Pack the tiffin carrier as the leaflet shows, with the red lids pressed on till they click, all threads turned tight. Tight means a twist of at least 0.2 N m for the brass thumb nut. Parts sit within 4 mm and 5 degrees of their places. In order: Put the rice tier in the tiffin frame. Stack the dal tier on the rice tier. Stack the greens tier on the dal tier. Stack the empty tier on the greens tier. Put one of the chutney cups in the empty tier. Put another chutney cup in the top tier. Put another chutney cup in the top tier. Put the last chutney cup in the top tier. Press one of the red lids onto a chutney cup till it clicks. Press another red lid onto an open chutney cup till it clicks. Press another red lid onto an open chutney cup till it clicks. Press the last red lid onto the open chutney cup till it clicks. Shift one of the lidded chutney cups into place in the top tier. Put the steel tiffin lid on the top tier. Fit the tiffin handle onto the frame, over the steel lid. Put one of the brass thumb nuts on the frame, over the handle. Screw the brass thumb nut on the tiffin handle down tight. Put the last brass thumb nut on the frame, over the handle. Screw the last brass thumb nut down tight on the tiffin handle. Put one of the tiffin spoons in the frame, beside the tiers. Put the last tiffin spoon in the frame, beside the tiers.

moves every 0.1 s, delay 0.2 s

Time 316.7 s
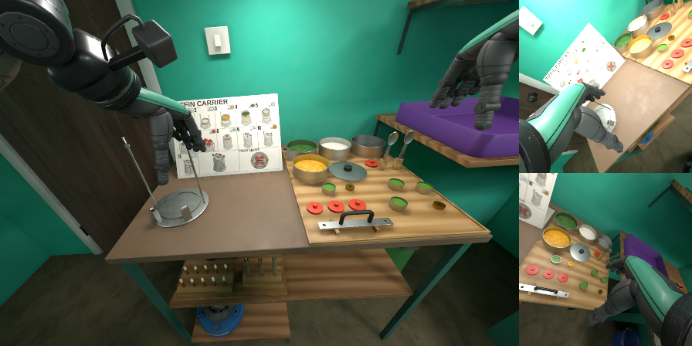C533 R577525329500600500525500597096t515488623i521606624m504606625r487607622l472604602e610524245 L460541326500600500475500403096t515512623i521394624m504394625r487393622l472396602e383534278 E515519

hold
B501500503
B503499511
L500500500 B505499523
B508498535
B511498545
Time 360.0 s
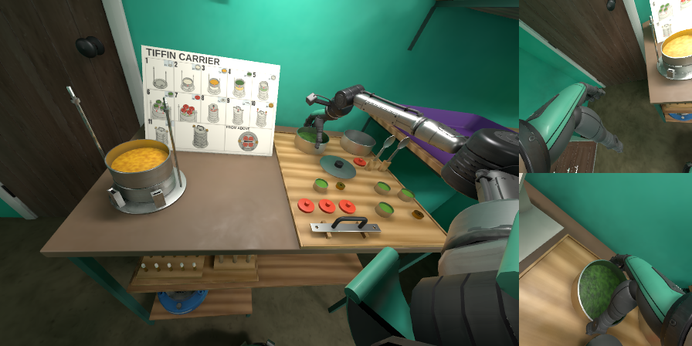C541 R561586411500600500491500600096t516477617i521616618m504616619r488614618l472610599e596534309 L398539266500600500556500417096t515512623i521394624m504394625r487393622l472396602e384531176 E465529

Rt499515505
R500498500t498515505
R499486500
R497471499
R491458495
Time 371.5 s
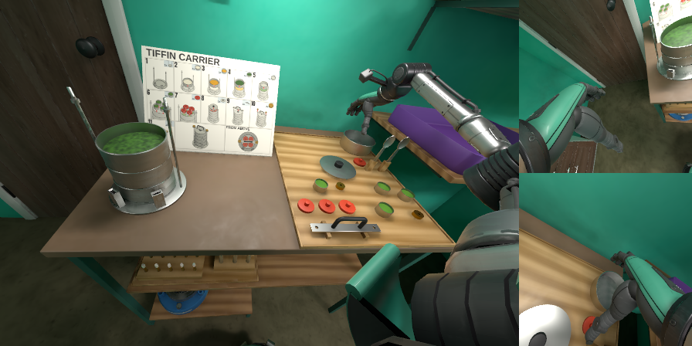C541 R599567410499600500507500600096t515468611i521625612m504626612r488626609l471621588e601534303 L398539266500600500556500417096t515512623i521394624m504394625r487393622l472396602e384531176 E465529

R515514507501501499500
R506507504
R500503501
R499500500
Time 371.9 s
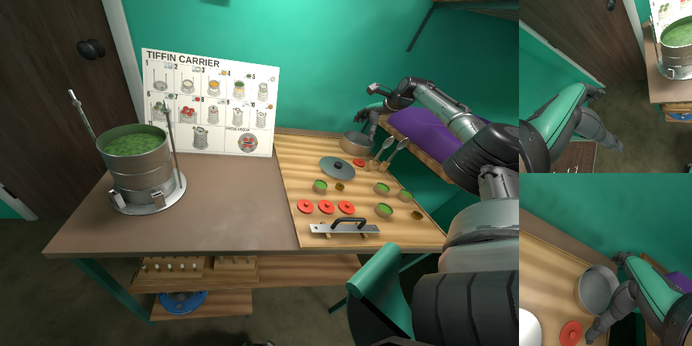C540 R610575416500600500508500600096t515468611i521625612m504626612r488626609l471621588e595532309 L398539267500600500556500417096t515512623i521394624m504394625r487393622l472396602e384531176 E465529

hold
hold
hold
hold
hold
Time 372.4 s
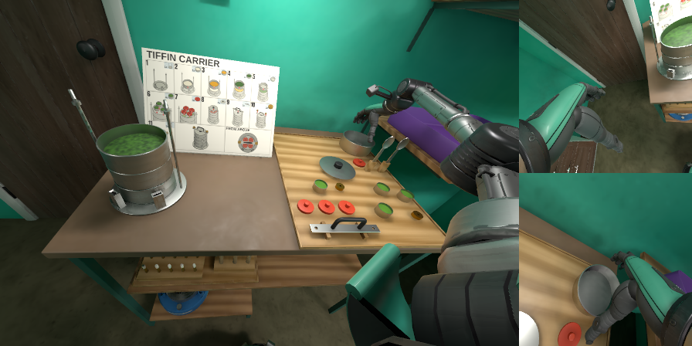C541 R610576416500600500508500600096t515468611i521625612m504626612r488626609l471621588e595532309 L398539267500600500556500417096t515512623i521394624m504394625r487393622l472396602e384531176 E465529

R499500500
hold
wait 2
R505506506t500505503i500494504m500495504r500495504l501495505
R509512511
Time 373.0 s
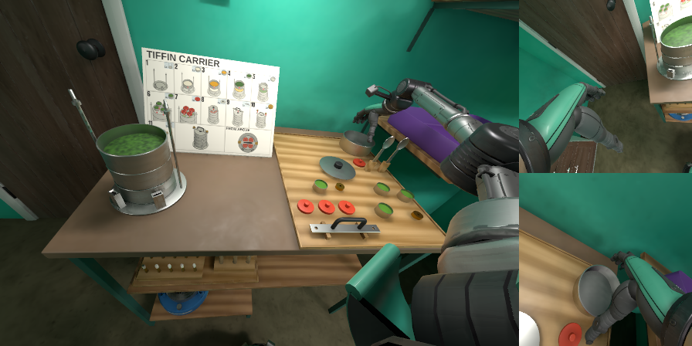C540 R610576416500600500508500600096t515468611i521625612m504626612r488626609l471621588e595532309 L398539267500600500556500417096t515512623i521394624m504394625r487393622l472396602e384531176 E465529

R507519508t500505503i500494504m500495504r500495504
R503522503i500496503m500495504r500495504l500496504
R502518500i500496503m500495504r500495504l500496504
R501512500t500500501i500496503m500494504r500495504l500496504
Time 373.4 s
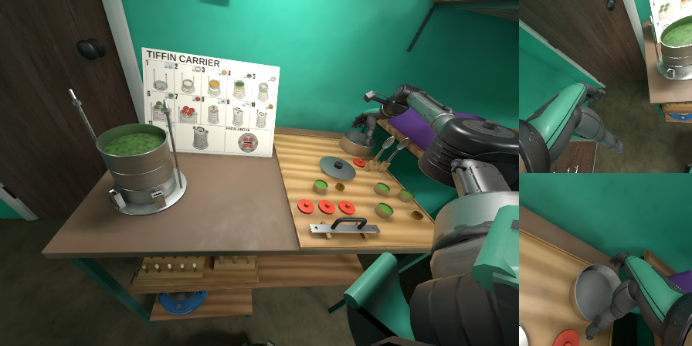C541 R613582419500600500508500600096t516473614i521619616m504621617r488621613l472617593e588533314 L398539267500600500556500417096t515512623i521394624m504394625r487393622l472396602e384531176 E465529

R500506500t500495497i500498502m500494503r500494504l500495504
Ri500501499m500494503r500494504l500495504
Rt500501500i500498501m500499500
Rt500507504i500496502m500499500r500497501
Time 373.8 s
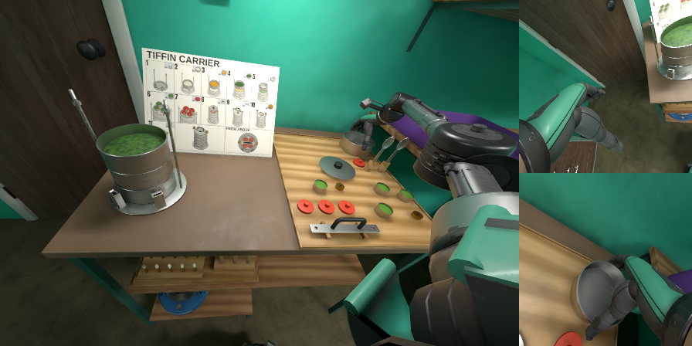C540 R613587419500600500508500600096t515470613i521617618m504615621r488614618l471611598e587536315 L398539267500600500556500417096t515512623i521394624m504394625r487393622l472396602e384531176 E465529

Rt500512506i500493503m500498499
Rt499505503i500497501m500498500
Rt499502501i500497501
R500500500t498499499i500495502m500496501r500498501
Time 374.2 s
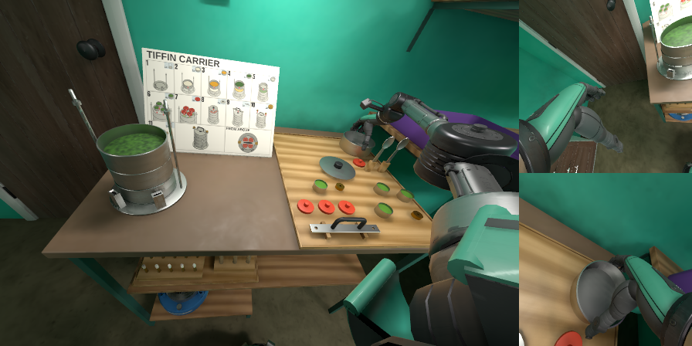C540 R613587419500600500508500600096t516474615i521615619m504614621r488611620l471608600e588536315 L398539267500600500556500417096t515512623i521394624m504394625r487393622l472396602e384531176 E465529

Rt498501500i500494502m500495501r500497501
Rt499505502i500491504m500492503l500497502
R500498499
R494489497t499506503i499491504m500492503r500497501
R487478494
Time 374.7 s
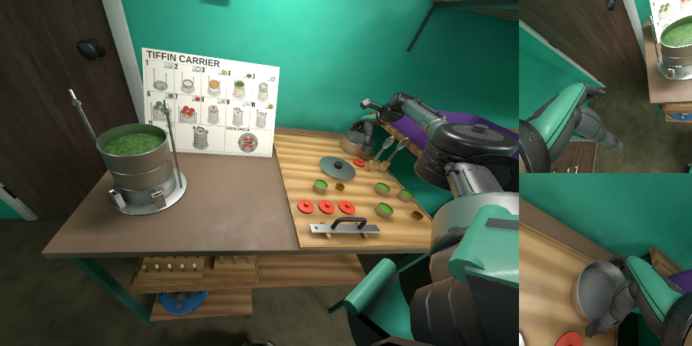C540 R613587419500600500508500600096t516474615i521615618m504614621r488610620l471608600e588536315 L398539267500600500556500417096t515512623i521394624m504394625r487393622l472396602e384531176 E465529

R474473488500499500500t496505501i499489504r501496501
R462473482
R456475480500499500500t494503500m501491502
R455476479
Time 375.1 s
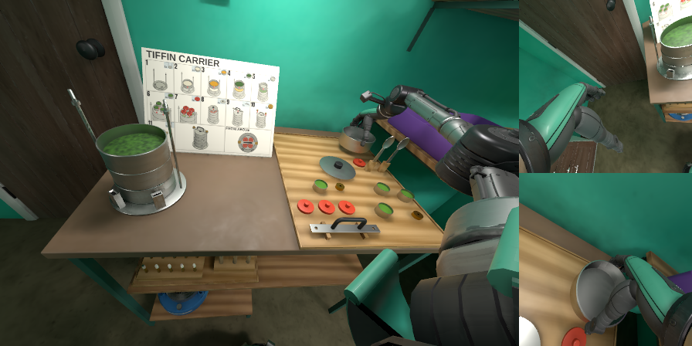C541 R605578416500600500507500600096t518477617i521616618m504614622r487610620l471605602e599534306 L398539267500600500556500417096t515512623i521394624m504394625r487393622l472396602e384531176 E465529

R455477479499498501500
R454478478
R454479478499498500500
R454479478
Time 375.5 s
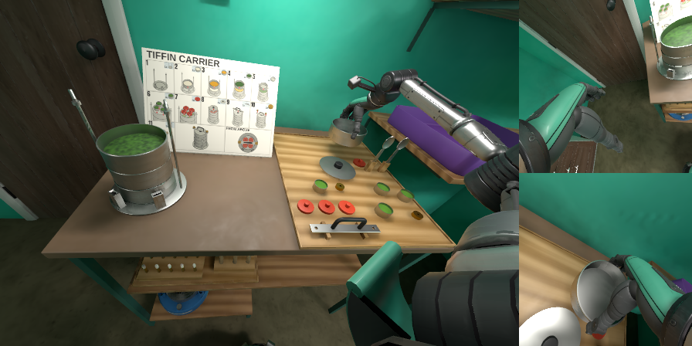C541 R588569408500600500506500600096t516477617i521616618m504615622r487611619l471605602e603535301 L398539267500600500556500417096t515512623i521394624m504394625r487393622l472396602e384531176 E465529

R453479479t497503501i499488505m501490502r501495502
R453480479499498501500
R453481479
R454481478499498500500r501494502
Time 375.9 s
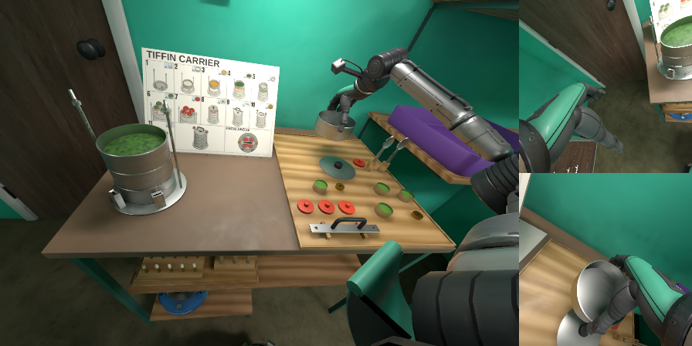C540 R569560399500600501505499600096t516477617i521616619m504614622r487611619l471605602e604535300 L398539267500600500556500417096t515512623i521394624m504394625r487393622l472396602e384531176 E465529

R453481478
R454481478
R454481479499499500500e487485512 Le499500500
R454481479499498500500e484482512
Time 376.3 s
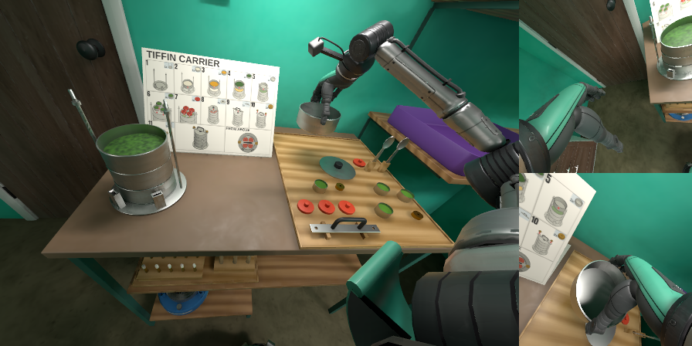C541 R548552389500600500503500600096t516477617i521616619m504614622r488610620l471605602e601532304 L398539267500600500556500417096t515512623i521394624m504394625r487393622l472396602e384531176 E465529

R454480479e483480511
R454483478500498500500
R454481479r502493502
R454482478
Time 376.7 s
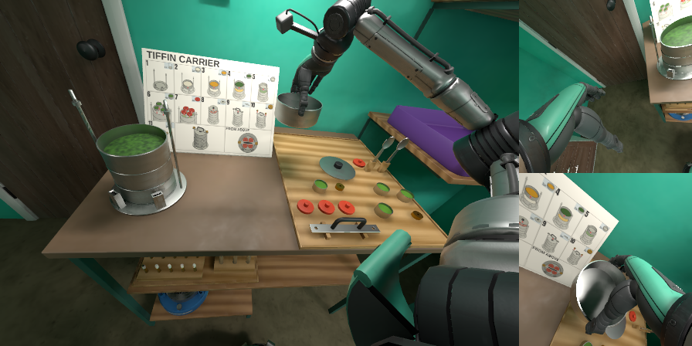C541 R529544380500600500501500600096t517477617i521616619m504614622r488610620l471605602e594525309 L398539267500600500556500417096t515512623i521394624m504394625r487393622l472396602e384532177 E465529

R454482478499499500500
R454482478499498500500
R453483479e470478508
R453484479500499501500e467477506
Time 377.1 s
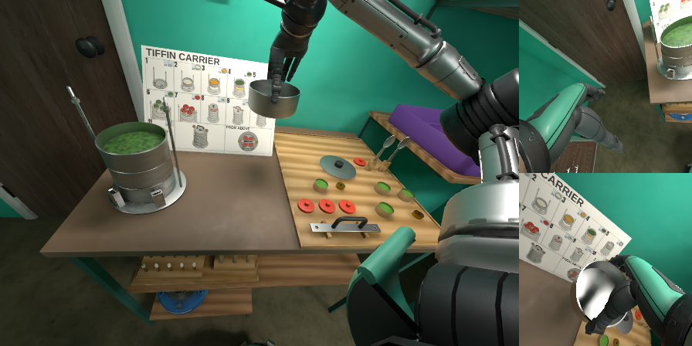C541 R509536371500600500499500600096t517477617i522616619m504614622r488610620l471605602e583516314 L398538266500600500556500417096t515512623i521394624m504394625r487393622l472396602e384532177 E465529

R454483478e465479505
R454484478500499500500e462481504
R453484478500498500500e460482502
R453486478500498500500e459483499
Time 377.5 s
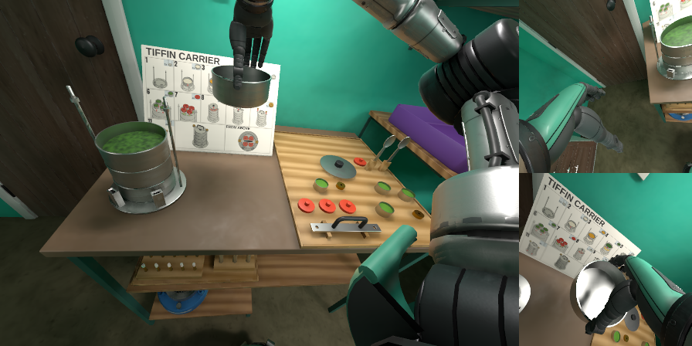C541 R489529361500600500498500600096t517477617i522616619m504614622r488610620l471605602e569507317 L398538266500600500556500417096t515512623i521394624m504394625r487393622l472396602e384532177 E465529

R453486478e458484496
R453486478e457486494
R452488478500498501500e456488492
R453490478e456490489
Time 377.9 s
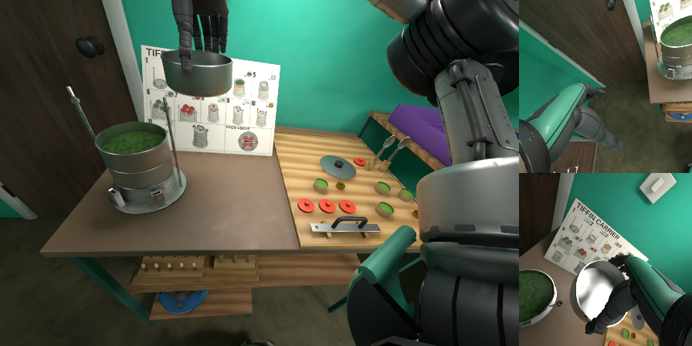C541 R468523352500600500496500600096t517477617i522616619m504614622r488610620l471605602e551499317 L398539266500600500556500417096t515512623i521394624m504394625r487393622l472396602e384532177 E465529

R454494478e456494487
R457499479501499500500i498487504r501494502e459496486
R468508485
R482514491
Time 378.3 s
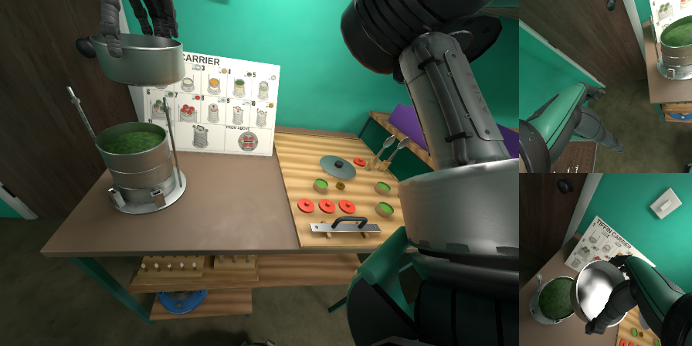C541 R448519342500600499494501600096t517477617i522616619m504614622r488610620l471605602e531495313 L398539266500600500556500417096t515512623i521394624m504394625r487393622l472396602e384532177 E465529

R493512496
R499505499
hold
R500500500
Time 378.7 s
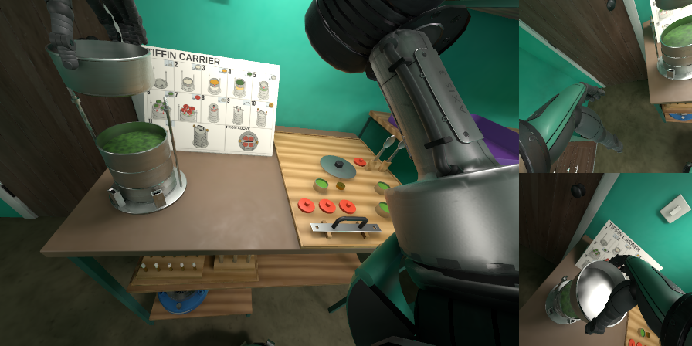C541 R438523338500600500493500600096t517477617i521615619m504614622r488610620l471605602e523496310 L398538266500600500556500417096t515512623i521394624m504394625r487393622l472396602e384532177 E465529

hold
hold
hold
R501510501
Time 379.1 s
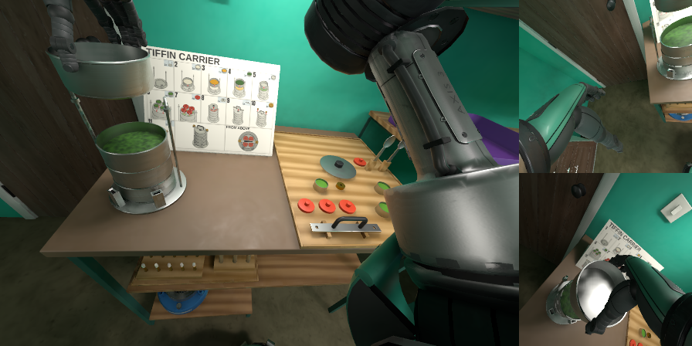C541 R438524338500600500493500600096t517477617i521615619m504614622r488610620l471605602e523496311 L398539266500600500556500417096t515512623i521394624m504394625r487393622l472396602e384532177 E465529

R501521501
R501531501
R500535500e505512509
R500535500e504510507
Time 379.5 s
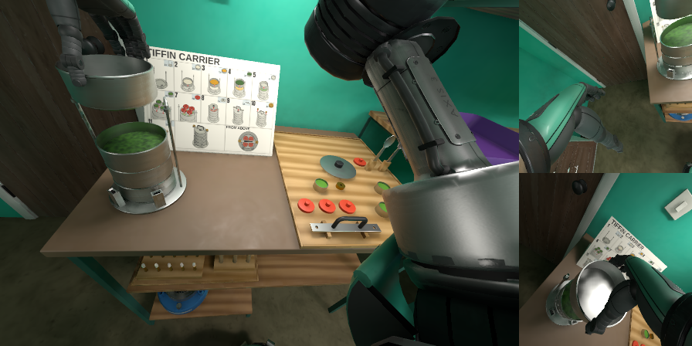C541 R438532338500600500493500600096t517477617i521615619m504614622r488610620l471605602e524499313 L398539266500600500556500417096t515512623i521394624m504394625r487393622l472396602e384532177 E465529

R500531499e503509506
R501524499
R501517499
R501512499499500500500
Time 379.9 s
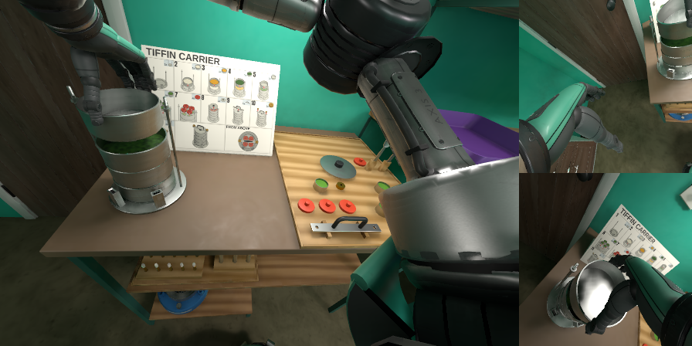C541 R438546338500600500493500600096t517477617i521615619m504614622r488610620l471605602e525504316 L398539266500600500556500417096t515512623i521394624m504394625r487393622l472396602e384532177 E465529

R500507500
R500504500
R500503499
R500502499
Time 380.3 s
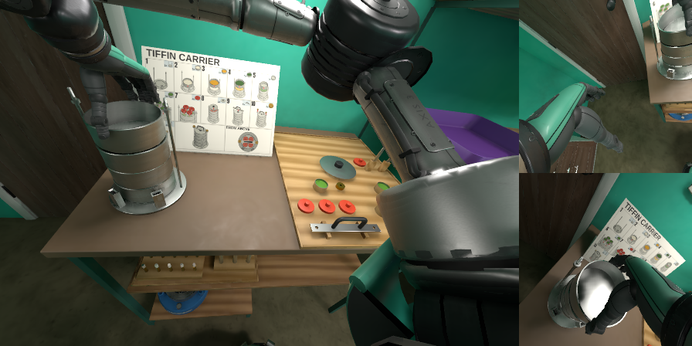C541 R438550338500600500493500600096t517477617i521615619m504614622r488610620l471605602e525506317 L398539266500600500556500417096t515512623i521394624m504394625r487393622l472396602e384532177 E465529

R500502499
hold
hold
hold
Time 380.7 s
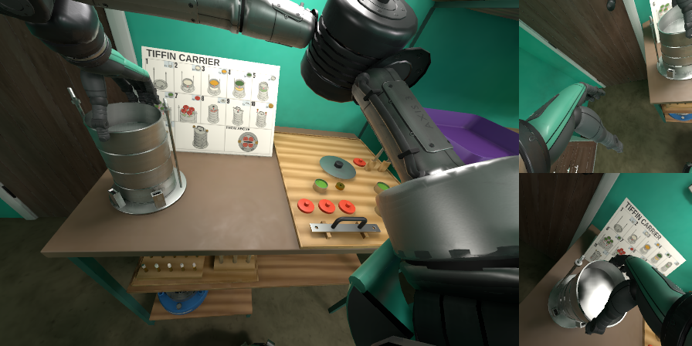C541 R437550338500600500493500600096t517477617i521615619m504614622r488610620l471605602e525506317 L398539267500600500556500417096t515512623i521394624m504394625r487393622l472396602e384532177 E465529

R500501501
hold
hold
hold
R500500500500500500500
hold
hold
hold
R500499500
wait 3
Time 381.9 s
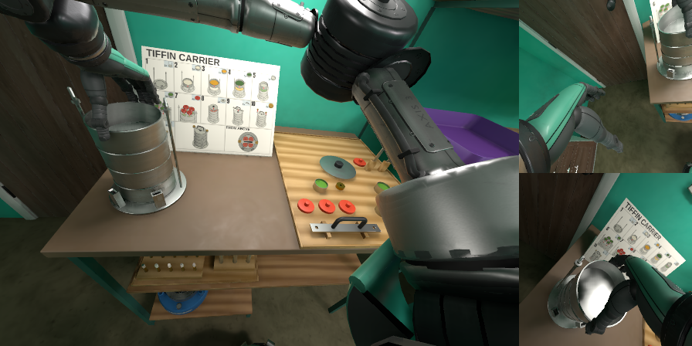C541 R438550338500600500493500600096t517477617i521615619m504614622r488610620l471605602e525506317 L398539266500600500556500417096t515512623i521394624m504394625r487393622l472396602e384532177 E465529

R500500500t501503502i499492504m501493502r501496501
Rt499501500i500498501m500498500r500499500
Rt499500500i500501500m500501500r500501500l500501500
Rt500500499i500501499m500502499r500502499l500502499
Rt499498499i500501499m500502499r500502499l500503498
Rt500497498i500501498m500502498r500502498l500504497
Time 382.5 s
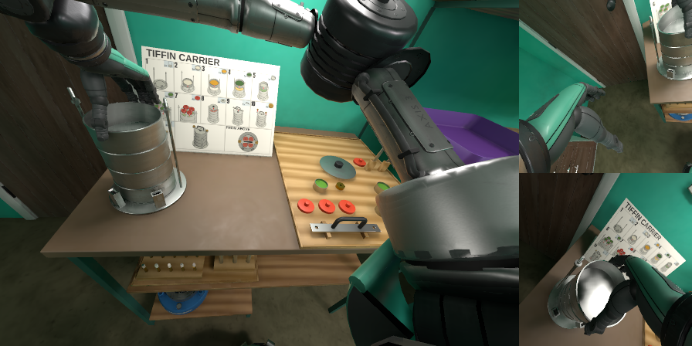C541 R437550338500600500493500600096t518476617i522617618m504615621r487611620l471605602e525506317 L398539266500600500556500417096t515512623i521394624m504394625r487393622l472396602e384532177 E465529

Rt498495496i500506495m500508494r500508494l501505496
Rt497492493i499509492m500509492r500512491l499513488
Rt498495495i499506495r500511492
Rt499499498i500502498r500507494l499509491
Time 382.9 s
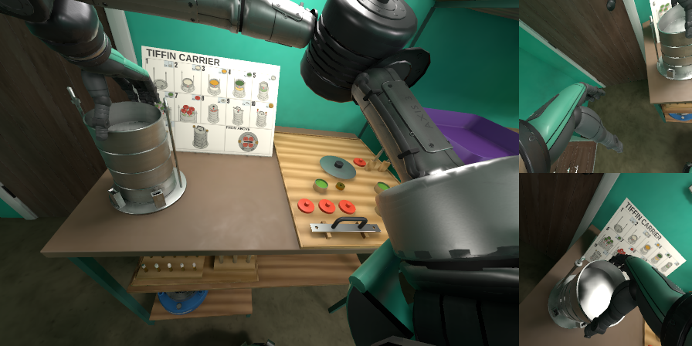C541 R437550338500600500493500600096t517472615i522619616m504618619r487614618l472609599e525506317 L398539266500600500556500417096t515512623i521394624m504394625r487393622l472396602e384532177 E465529

R500497500t500501501l500503497
R500489500l500501499
R501479500
R505468500
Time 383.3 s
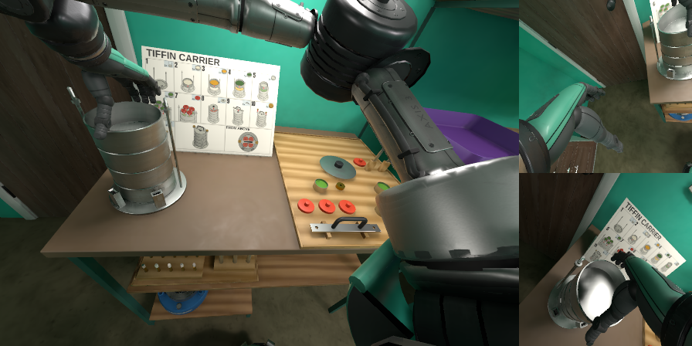C541 R437549338500600500493500600096t515468611i521625611m504626612r487625609l471621588e525505317 L398539266500600500556500417096t515512623i521394624m504394625r487393622l472396602e384532177 E465529

R511460501
R520458503e516484496
R527460503e522483496
R531464504
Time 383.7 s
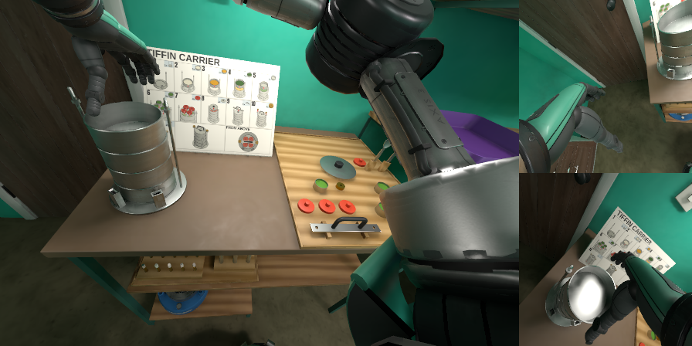C541 R440537339500600500493500600096t515468611i521625611m504626612r487626608l471621588e527502316 L398539266500600500556500417096t515512623i521394624m504394625r487393622l472396602e384532177 E465529

R531471504
R526483503
R520495502
R511500501
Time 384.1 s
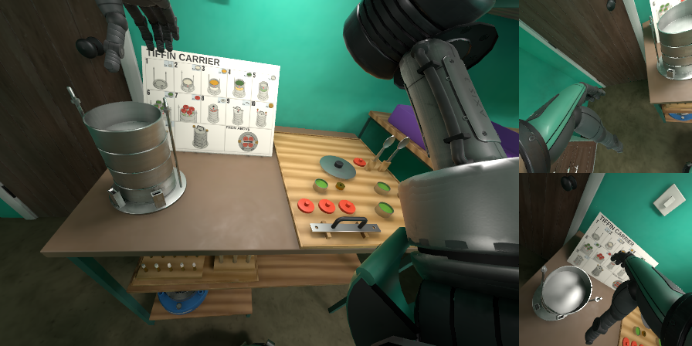C541 R452522340500600500493500600096t515468611i521625611m504626612r487626608l471621588e537496315 L398539266500600500556500417096t515512623i521394624m504394625r487393622l472396602e384532177 E465529

hold
hold
Rl500500501
Rt499501501i499499502m500498501
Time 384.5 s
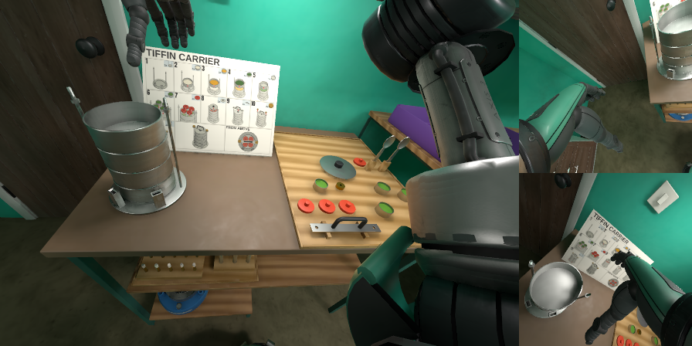C541 R457521341500600500493500600096t515468611i521625611m504626612r487626608l471621588e542497316 L398539266500600500556500417096t515512623i521394624m504394625r487393622l472396602e384532177 E465529

Rt500505504i498495505m500481504r500489505l500498503
Rt501511508i495488510m500440495r500451506l502476516
Rt501516510i495483510m501427474r501421481l506437511
Rt500515508i496485508m502441460r502429456l508422481
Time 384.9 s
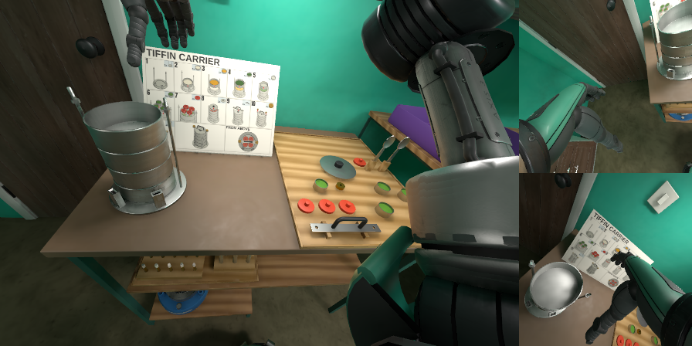C541 R457521341500600500493500600096t515469612i521624613m504621614r487624609l471621589e542497316 L398539266500600500556500417096t515512623i521394624m504394625r487393622l472396602e384532177 E465529

Rm502473467l506444457
Rl503478462
Rm501498494r501499491l500498482
Rt500503501i500499500m500499497r501500495l501500494
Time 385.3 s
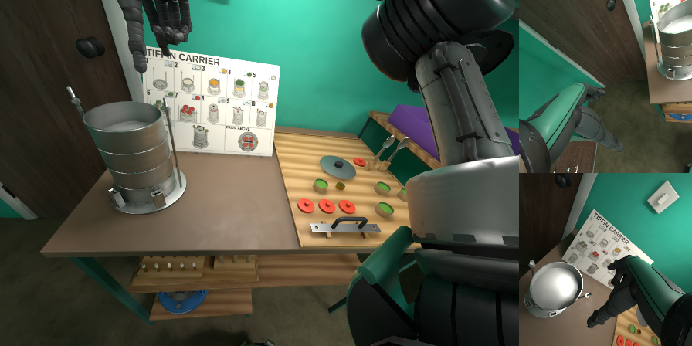C541 R457521341500600500493500600075t515486622i516605624m506546581r489541576l478541579e542497316 L398539266500600500556500417096t515512623i521394624m504394625r487393622l472396602e384532177 E465529

R508502501500498500500t500511502i500494502
R521505503500496499500t500517501i500489501l501500498
R535509504501494499500i500488501
R544512505501493498500t500511500i500490500e547513504
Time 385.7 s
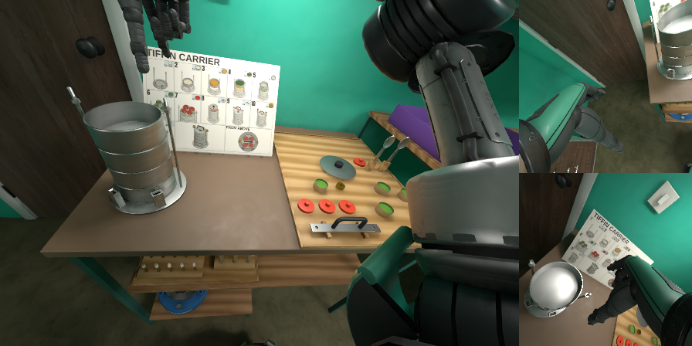C541 R460522341500600500491500600063t515493624i515601625m506543574r490540567l479539560e546498317 L398539266500600500556500417096t515512623i521394624m504394625r487393622l472396602e384532177 E465529

R549514506501492498500i500490500e551515500
R549515505500491498500t500504500i500501500
R549517505500491497500t500508500i500497500m500500499r500501499l500500499
R549517506501491497500t500502500i500500499m501500500l500500499
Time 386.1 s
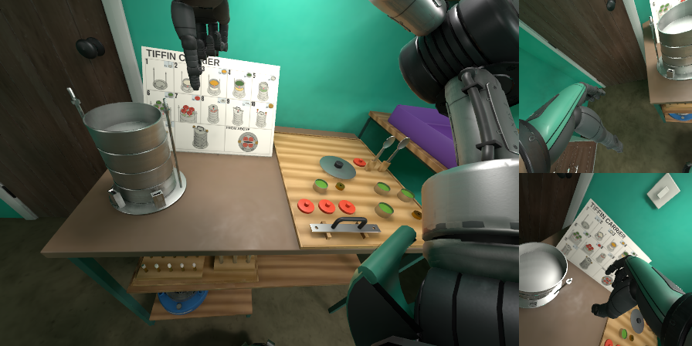C541 R476526343502600502482498598044t515507624i515588626m506543574r490540567l479539560e562503318 L398539267500600500556500417096t515512623i521394624m504394625r487393622l472396602e384532177 E465529

R548517506501491498500t500502500m500500501l500500501
R548517505501492498500i500497500m500500501l500500501
R548519505500492497500t500502500i500497500
R547520505500491497500t500508499i500491500m500500497r500500499l500500498
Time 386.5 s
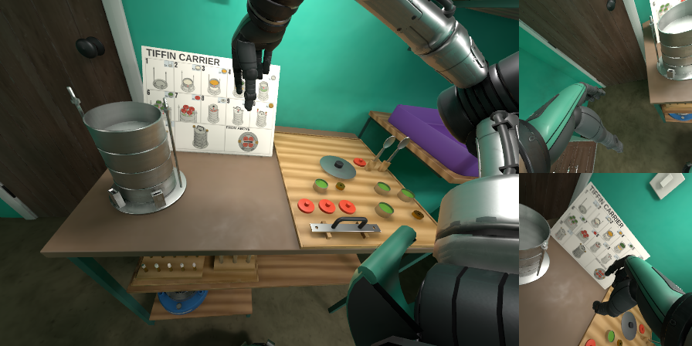C541 R497534346505600504469498595039t515511624i515586625m507543574r490541566l479539559e583515314 L398539266500600500556500417096t515512623i521394624m504394625r487393622l472396602e384532177 E465529

R547521505501491498500t500501500i500498500m500500499r500499500l500500499
R547521505501491498500t500506500i500493500m500500498r500500499l500500499
R546522505501492497500t500496500i500502500m500500501r500500501l500500501
R545524505501492497500t500496500m500500501e523534464
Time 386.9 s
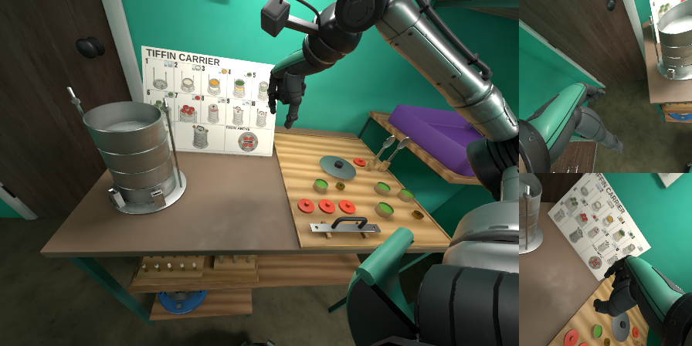C541 R520544348508599506455498589032t515515624i515580625m506543573r490540565l478539559e604533300 L398539266500600500556500417096t515512623i521394624m504394625r487393622l472396602e384532177 E465529

R544526505501491498500
R543527505501491498500
R542530505501491498500
R539533504501491498500e509525462
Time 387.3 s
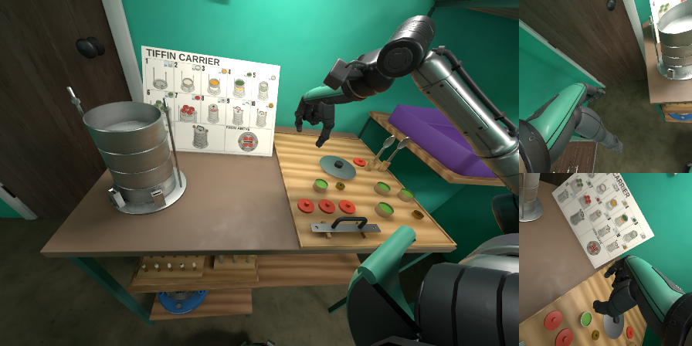C541 R538553350510599509445498584035t515512624i515581625m506543574r490540566l478539560e612544288 L398539266500600500556500417096t515512623i521394624m504394625r487393622l472396602e384532177 E465529

R534537503501492497500e505521467
R527539503501492497500e503517471
R518537502501493498500e502512476
R509530501501495499500e501506484
